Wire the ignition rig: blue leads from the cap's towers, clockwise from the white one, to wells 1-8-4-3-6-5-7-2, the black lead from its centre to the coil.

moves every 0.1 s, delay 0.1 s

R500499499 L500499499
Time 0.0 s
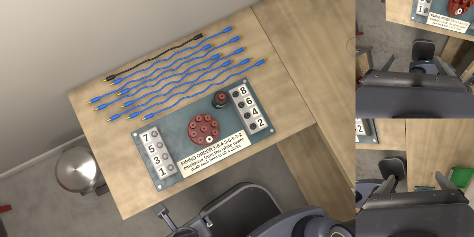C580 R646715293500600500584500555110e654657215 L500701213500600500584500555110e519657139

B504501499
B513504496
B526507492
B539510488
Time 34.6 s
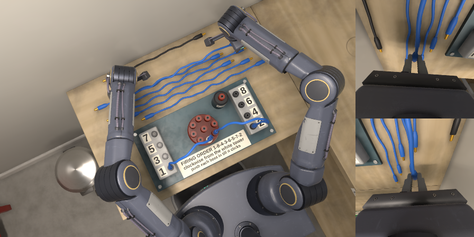C580 R549760362516598510454499589014e597686302 L443768310484598492545500411014e455685238

R487489466491499517500 L510493484508499483500
R484490466490499517500 L511494486509499483500
R482491466490499516500 L512494487509500483500
R481492465491498516500 L513494487509500483500
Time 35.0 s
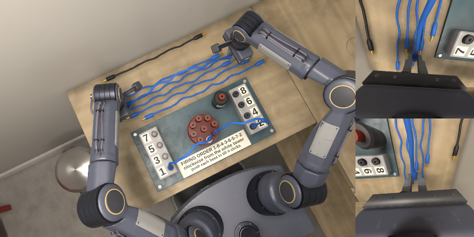C580 R543756349495600498453499588014e604682299 L447766304505600503547500412014e450682228

R479493463491498517500 L515494486508500484500
R478493461491498517500 L519493485508501484500
R477494458491497516500e518503497 L522492484509501483500
R478494456491497516500 L524492483508501483500
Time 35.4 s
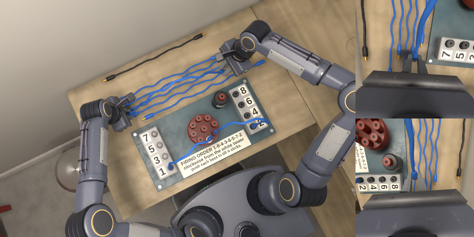C580 R533753332469594483451499587014e614681295 L455763298532593516546500411014e443681213

R482494453490497516500 L525490482508501484500
R487494452490497516500 L526488481508501484500
R494494451490497516500 L525485481508501483500
R499495452490497515500 L523485481508501483500
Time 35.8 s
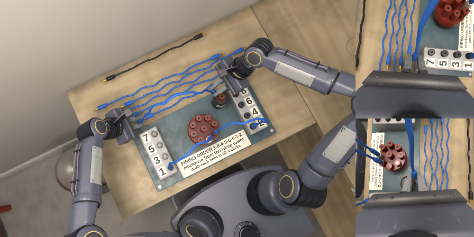C580 R526751315452583471447499585014e620682293 L464760291550582525545500411014e441680204

R504499453490497515500 L521489482508501484500
R507505457491498514500 L519495484507501485500
R506512470494499509500 L513504489505500489500
R504515484497499505500 L507511494503500494500
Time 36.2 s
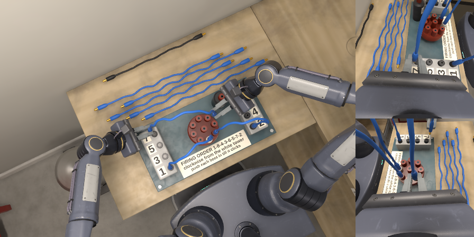C580 R527751295437565459445499583014e632685290 L473755284568565533544500410014e438682194

R502510494 L503509498
R501504498 L501504498
hold
hold
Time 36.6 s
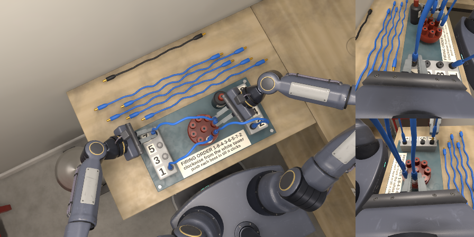C580 R528755291434561456444499583014e634689291 L475759282572560535544500410014e435686193

hold
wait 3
L501499500
hold
R501500500 L501500500
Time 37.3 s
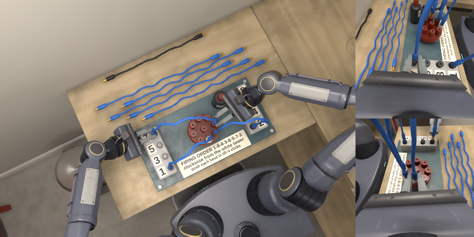C580 R528755291434562456444499583014e634688291 L475759283572561535544500410014e435686193

hold
L500499500
R501499499
R501499499499500500500
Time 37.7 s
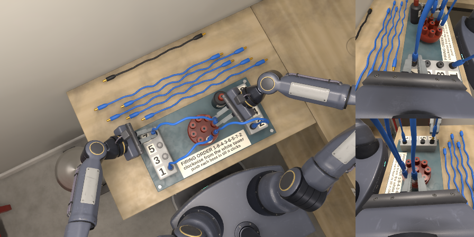C580 R528755291434562456444499583014e634689291 L475759283572561535544500410014e435686193

R501499499499500501500 L501501499
R501500499498500501500 L501503499
R501502499 L501504499
R501504499 L500504500
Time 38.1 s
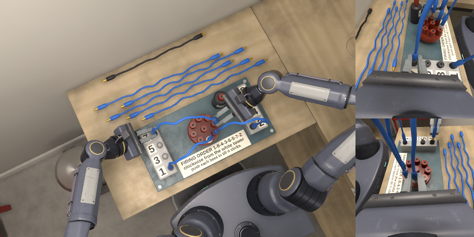C580 R528755291434560455444500583014e635689292 L475760283572560535544500410014e435686194

R501505499 L500505500
R501506499 L500505499
L500505499501499500500
hold
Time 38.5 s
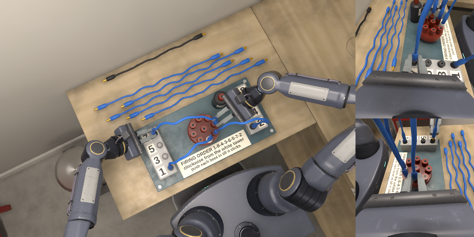C580 R528757291434560455444501583014e635691293 L475762283572560535544500410014e434688194

R501501499
hold
R501502499 L500501500
R501506499 L500505500
R501511499 L501509500
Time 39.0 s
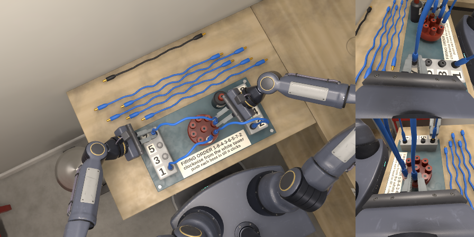C580 R528757291433559455444501583014e635692293 L475762283572560536544500410014e433689194

R501514499 L501512500
R501515499 L501514500
R501513499 L501512500
L501511500
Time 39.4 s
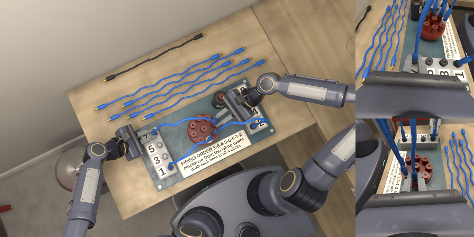C580 R528760291433559455444500583014e635694295 L475764283572559536545500410014e432690195

R501507499 L501507500
R501503499 L501503500
R501500499 L500500500
R501498499 L500498500
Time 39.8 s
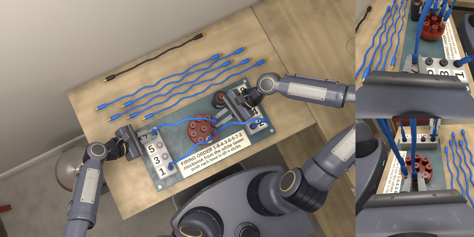C580 R528760291433559455444500583014e635694294 L475764283572559536545500410014e432690194

R501497499
L500497500
hold
hold
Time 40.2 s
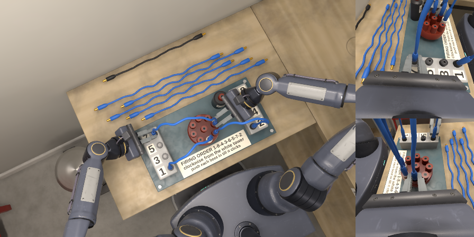C580 R528760291434560455444501583014e635692294 L475764283572560535544500410014e433689194

R501497499500500501510 L500497500501500500510
R501497499500500501505 L500497500501500500505
hold
hold
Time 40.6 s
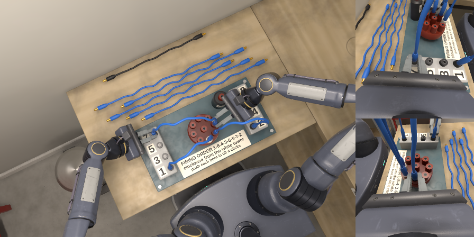C580 R528759291434560455444500583022e635692294 L475764283572560535544500410014e433689194

R501501500
hold
hold
L501500499
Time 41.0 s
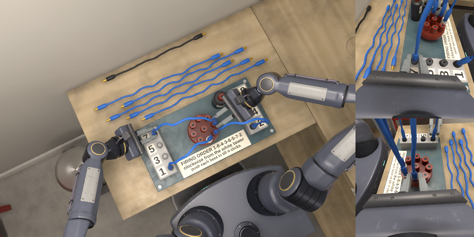C580 R528759291434560455444500583019e635692294 L475764283572560536544500410019e433689194

R505496503501499499500 L497498497499500501500
R511490509502499497500 L488495493498500503500
R516485518504499494500 L481495492497501506500
R518483525507498490500 L478500493495502511500
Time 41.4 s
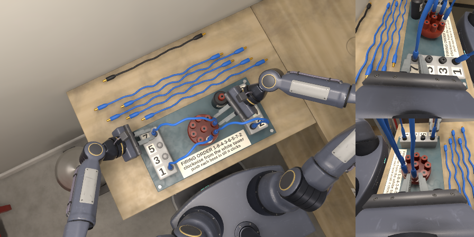C580 R531757294436563456443500582019e635690292 L471763281570563534544500410019e434687193

R516485529510497486500 L478505498493502514500
R512489529511498485500 L479506504493501515500
R509493528511500485500 L482506510493501515500
R507496527511501485500 L484504517493500516500
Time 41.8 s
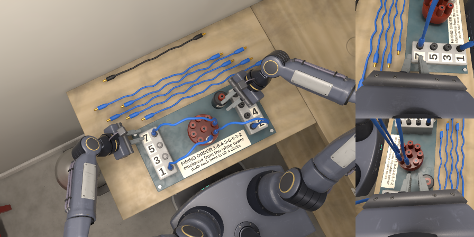C580 R538751308453582466441500581019e628679287 L461765283555580525542500409019e439682199

R506499528511501484500 L484503522493500516540
R505503529511501484500 L484503526493500516540
R505507529511502485500 L485504528493500516540
R506512529511501485500 L486505529493500516540
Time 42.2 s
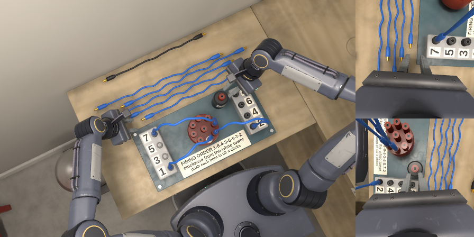C580 R540752320473594481443501582019e619677289 L454767294534593516542500409041e442682213

R507517529511500484540 L486507527493500516540
R507520530512500484540 L485508525493500517532
R506522530512499484540 L485509524493500517500
R505522530511499485540 L486509523493499516500
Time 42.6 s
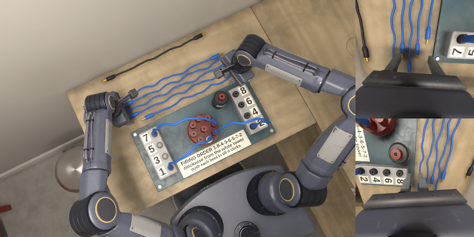C580 R543761334496600496443501582019e609679295 L447770305511599505542500409087e448685228

R501521532511500485540 L486508522493499516500
R496519533511501485540e465518520 L486506523493500516500
R491514534511502484540e460521519 L486503523493500516500
R485510536511503484535 L486499523493500516500
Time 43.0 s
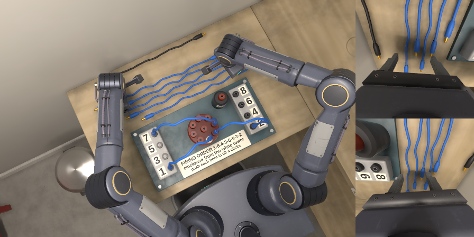C580 R541769348519598512444501583076e594686303 L441773315488599494542500409088e456691244

R479504536510504485500 L487496523493499515500
R473501537510505485500 L487493524493499515500
R472500535509506486500 L489494522494499513500
R475500528507505489500 L491496517496499510500
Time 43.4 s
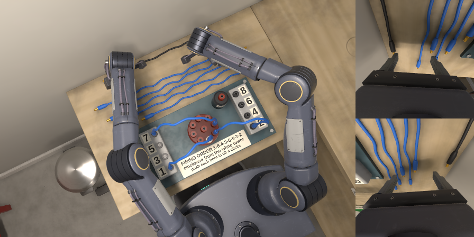C580 R531770364540589522450501587097e569699307 L436771326468594484544499410088e466701258

R478501524506504491500 L492498514497500509500
R481505519505504492500 L494502511497500508500
R487511513503503494500 L497509507497500505500
R492511507502502497500 L498510504498500503500
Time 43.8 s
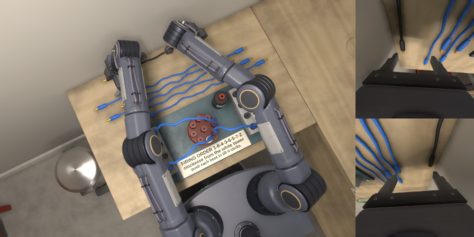C580 R523772373552582525456501590097e550716305 L433772331459589479544500410088e472712266

R498506502
L501500499501500501500
L501499498
hold
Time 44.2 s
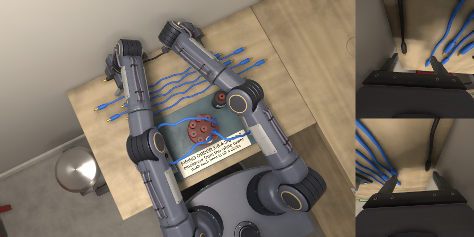C580 R522774374553581525456500590097e547719304 L433774331458588479544500410088e473714267

hold
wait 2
R501499498 L501500497
hold
hold
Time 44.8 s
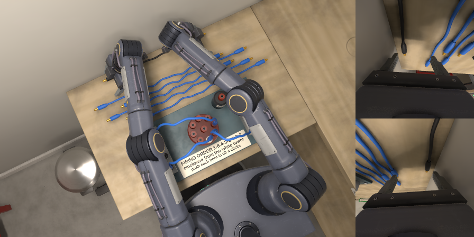C580 R522774374553581525456500590097e547719304 L433774331458588479544500410088e473713266

hold
R501503498501499499500 L500503498
R501507499 L500508498
R502511499 L500512498
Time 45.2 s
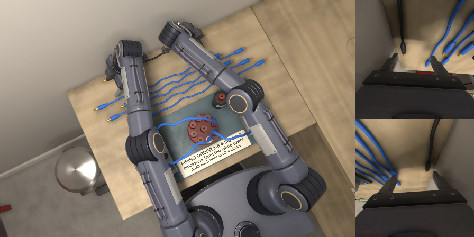C580 R522775374553581526455500590097e547719304 L433775331458588479544500410088e472714266

R502512499 L500513498
R501512498 L500512498
R500509498 L500509499
R501505498 L501505499
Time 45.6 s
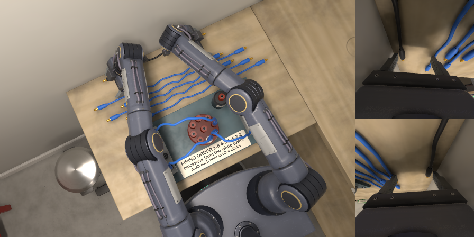C580 R522780374553581526455500590097e547721305 L432780331458588479544500410088e472715267

hold
hold
R501499499500500500460 L501500498500500500460
R501499499500500500460 L501500498500500500460
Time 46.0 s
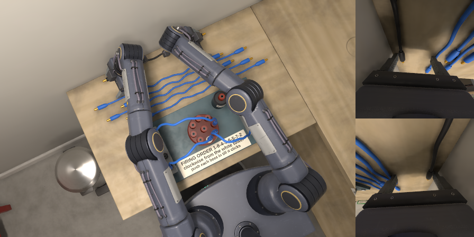C580 R522781374553581526455500590097e547722305 L432781331458588479544500410088e472716267

R501499499500500500460 L501500499500500500460
R501499498500500500460 L501500499500500500460
R501499498500500500460 L501500498500500500460
R501499498500500500460 L501500497500500500460
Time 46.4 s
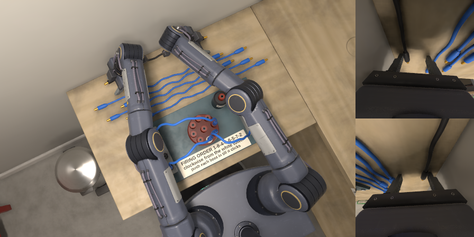C580 R522781374553580526455500590055e547722305 L433781331458588479544500410048e472716267

R501500498500500500460 L501500498500500500460
R501500498500500500467 L500500498500500500460
L500500498500500500462
hold
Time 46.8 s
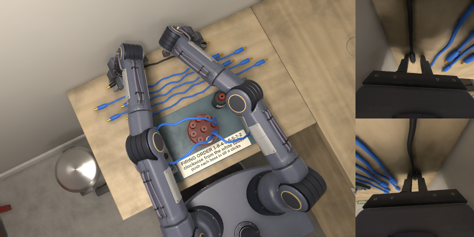C580 R522781374553581526455500590014e547722305 L433781331458588479544500410023e472716267

hold
hold
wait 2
R503491495498499504500 L502491498502500496500
R506481490496499509500 L504481496504500492500
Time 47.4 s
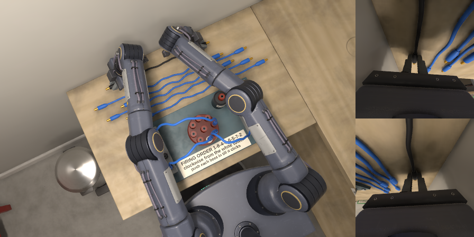C580 R522780373552582526455500589014e549719305 L433781331460589480544500410014e471715266

R512474480495500511500 L507475491506500489500
R516473470494500512500e550453506 L511476486506500488500
R519475461494499512500e556454501 L513479483506499487500e477470473
R523477455494499512500 L516481480506499487500
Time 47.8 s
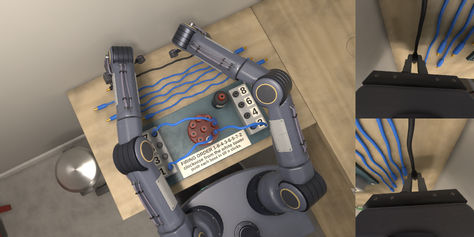C580 R528770362537591520454499589014e570698307 L437771326475596487545500410014e464701257

R523480451493500512500 L518483476507499487500
R522480449493500512500 L520482472507499487500
R517480451492500512500 L522480470507499485500
R511480455492500513500 L523478468508499484500
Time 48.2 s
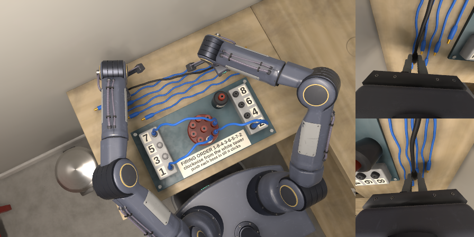C580 R536762344522597513453499589014e587685302 L444765317491600496545500411014e457690245

R503480461492501514500 L522476467509499483500
R496479468492501515500 L522474467509499482500
R489480476492501514500 L521475469509500481500
R485482482492501514500e515499496 L519476470509500481500
